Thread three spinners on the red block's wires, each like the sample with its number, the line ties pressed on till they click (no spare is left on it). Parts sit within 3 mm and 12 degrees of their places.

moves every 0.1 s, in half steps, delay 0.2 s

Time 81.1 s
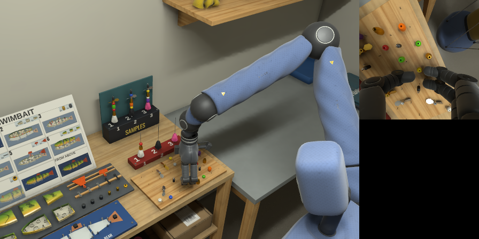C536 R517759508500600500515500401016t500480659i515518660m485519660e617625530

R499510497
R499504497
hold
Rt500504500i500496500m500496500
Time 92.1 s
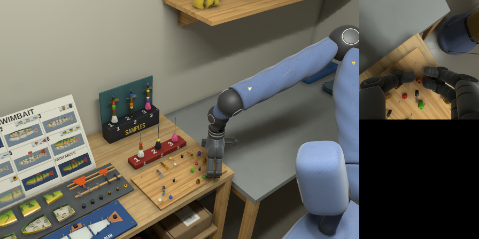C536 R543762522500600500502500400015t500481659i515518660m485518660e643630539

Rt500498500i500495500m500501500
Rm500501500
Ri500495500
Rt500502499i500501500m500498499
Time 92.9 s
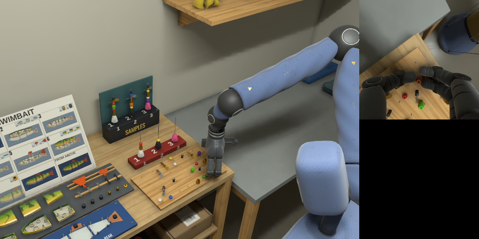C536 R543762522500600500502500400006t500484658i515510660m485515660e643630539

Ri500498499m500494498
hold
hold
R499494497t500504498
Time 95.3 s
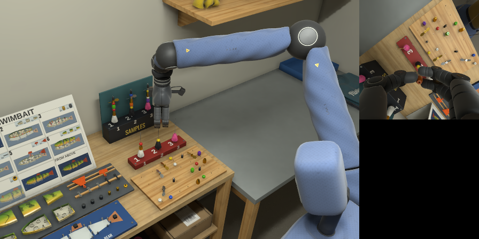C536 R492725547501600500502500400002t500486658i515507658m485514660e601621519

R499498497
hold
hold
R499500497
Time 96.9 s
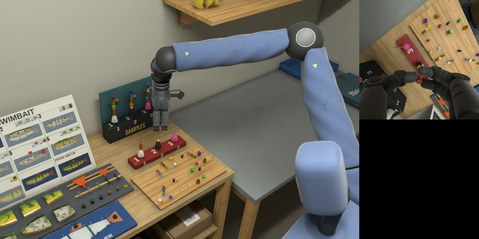C536 R491729548500600500502500400002t500485658i515507658m485514660e601623521

R499562497
R501558498e493528528
R502544496m500495498e495520520
R500520496t500501499m500498499
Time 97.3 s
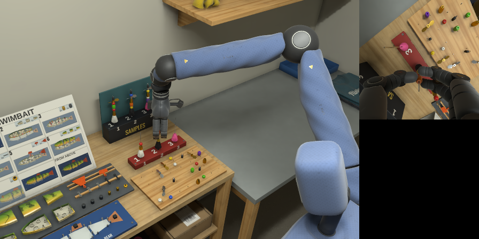C536 R491740548500600500502500400002t500485658i515507658m485514660e600627526

Rt500499500i500501500m500501500
R499498497t500498500i500502500m500502500
Rt500497500i500504500m500503500
Rt500496500i500505500m500504500
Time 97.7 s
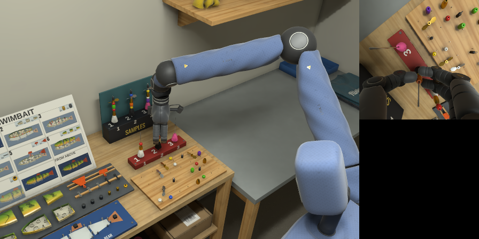C536 R491745548500600500502500400004t500484659i515507658m485515661e599629528

Rt500494500i500510501m500506499
Rt500496500i500509502m500503500
Rt500498500i500507502m500502500
hold
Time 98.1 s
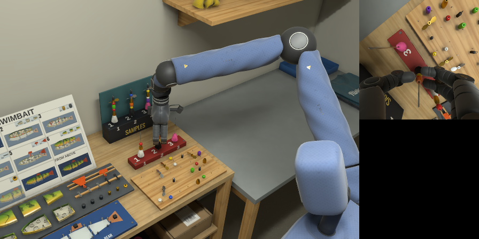C536 R491745548500600500502500400016t500479659i515515658m485520660e599629528

hold
hold
R501488498i500501500
R499478497
R499458497
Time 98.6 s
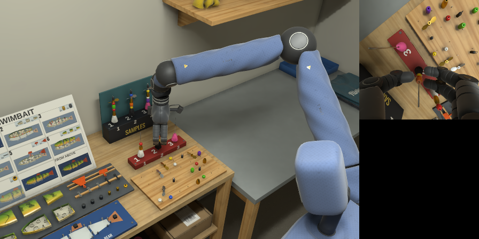C536 R491745548500600500502500400019t500478659i515519660m485520660e599629528

R502442496
R507426495
R514426494500498500500t500501500m500499500e513468469
R530440490500488500500t500503499i500499500m500498499
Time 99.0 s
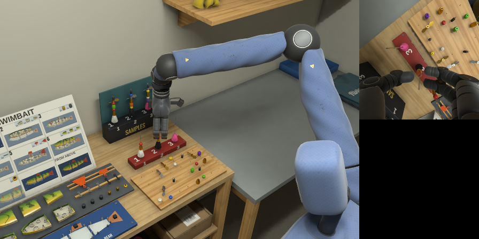C536 R492735548500600500502500400020t500478659i515520660m485520660e601626525

R547464483500476500500t500501500i500500501m500499500
R566490479500462500500t500502499i500499499m500498499e560488510
R578512478501448498500t500503499i500497499m500497499e569502528
R578536478499434497500t500501500i500499500m500499500
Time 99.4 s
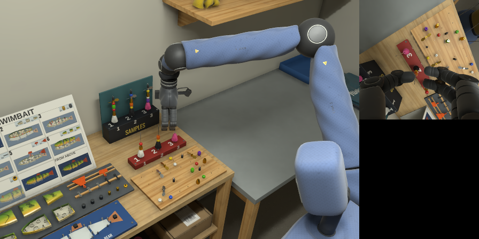C536 R500725545499600501514501401017t500480658i515520660m485519660e608619520

R571552479499426497500t500499501e560522541
R564560478498420499500m500501501e554526540
R561564481498418499500e548522533
R561564481500420500500e546532543
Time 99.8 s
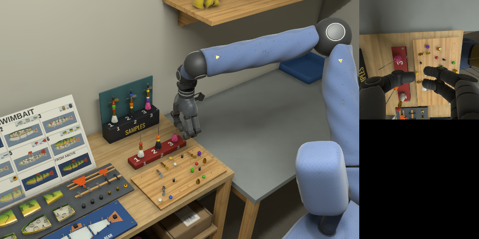C536 R516734541500600501560501420015t500481658i515518660m485518660e623620526

R562564479501420498500e544534542
R560562483499426497500e541540543
R554554482498434499500e539542542
R538540486500446500500e530530530
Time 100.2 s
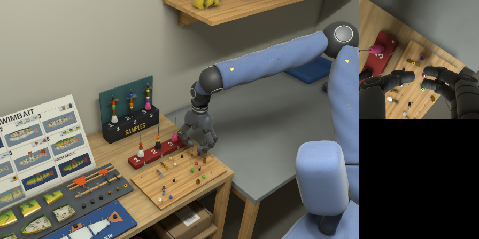C536 R529748538500600501595500468016t500480659i515519660m485518660e634626534

R524524492500458500500e516512513
R510508494501478498500e504504504
Re501504503
R499498497500500500500
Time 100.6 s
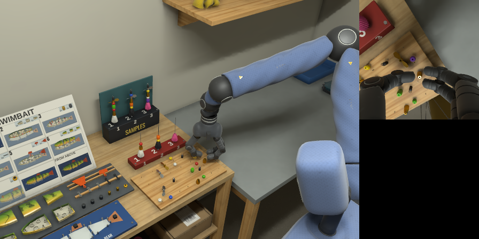C536 R536756536500600501600500504016t500480659i515519660m485518660e640631539

hold
hold
R499504497
R499510497
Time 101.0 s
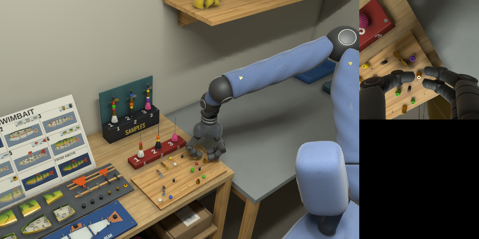C536 R537756536500600501600500505016t500480659i515519660m485518660e641631539

R499516497
R499518497
R501516498
R501510498
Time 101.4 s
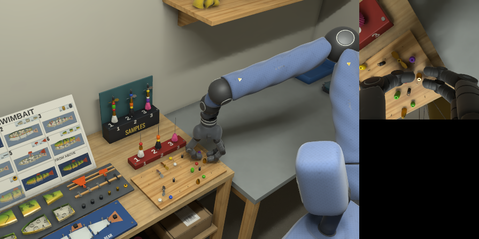C536 R536759536500600501600500505016t500480659i515519660m485518660e640633540

hold
hold
Rt500505500i500496500m500496500
Ri500495500m500495500
R499498497t500505500i500495500m500495500
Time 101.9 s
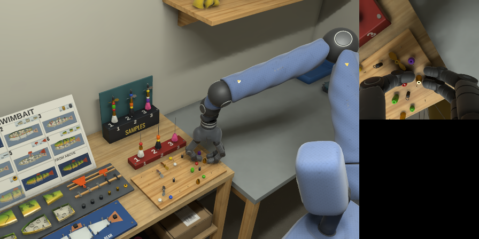C536 R537761536500600501600500505016t500480659i515519660m485518660e639634542

Rt500504500i500495500m500495500
Rt500499500i500495500m500500499
Ri500495500
Ri500495500m500500499
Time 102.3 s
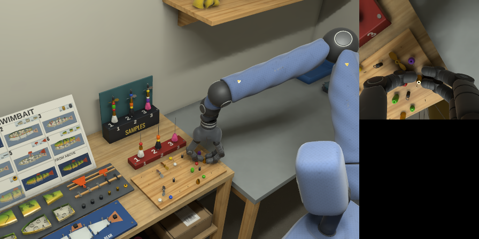C536 R536761536500600501600500505007t500484659i515513660m485515661e639634542

Rt500503498i500500499m500498499
Rt500505498i500500499m500496499
Rt500506497i500499498m500494498
hold
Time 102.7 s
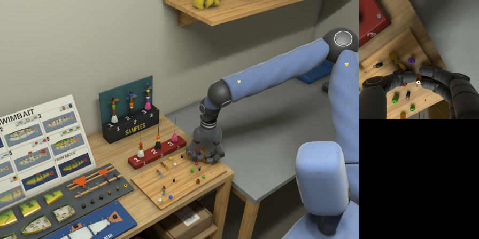C536 R536761536500600501600500505005t500484659i515508660m485515660e639634542

Rt500503498i500500499m500495498
Rt500502499i500501501
Rm500496498
Ri500501501
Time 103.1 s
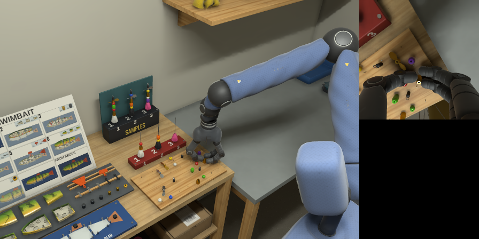C536 R536761536500600501600500505004t500485658i515508658m485515660e639634542

hold
R499494497
R499490497
R499482497
R496474498e504488491
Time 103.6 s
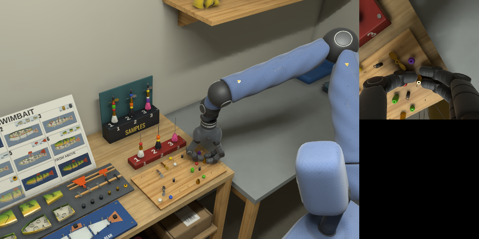C536 R536761536500600501600500505004t500485659i515509659m485515660e639634542

R480452504e493480483
R458434508e478474478
R435426514e455474473
R419426520e437476469
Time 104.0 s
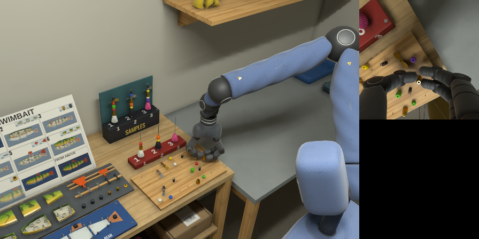C536 R535755537500600501600500505004t500485659i515509659m485515660e639631539

R411426521e428478469
R413428522m500495498e425480467
R413428522t500503499e422482463
R412432523t500502499e417486461
